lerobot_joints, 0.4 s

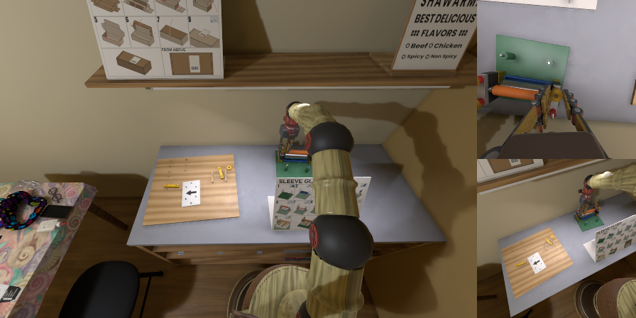R joints -8 45 19 57 0 59 168, 785 101 138, 0 0 -100, -34 94 0, 27. Torso joints 268. Base. Camera 55 209 932, 60 14 -79, 22 -98 0
{"j1.pos": -7.6, "j2.pos": 45.3, "j3.pos": 18.6, "j4.pos": 57.0, "j5.pos": -0.2, "j6.pos": 58.7, "j7.pos": 167.7, "grip.pos": 20, "t1.pos": 267.7, "forward.pos": 0.0, "left.pos": 0.0, "turn_left.pos": 0.0}

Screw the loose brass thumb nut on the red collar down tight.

{"j1.pos": -7.6, "j2.pos": 45.0, "j3.pos": 18.8, "j4.pos": 57.3, "j5.pos": 0.4, "j6.pos": 58.1, "j7.pos": 167.4, "grip.pos": 32, "t1.pos": 267.7, "forward.pos": 0.2, "left.pos": 0.0, "turn_left.pos": 0.0}
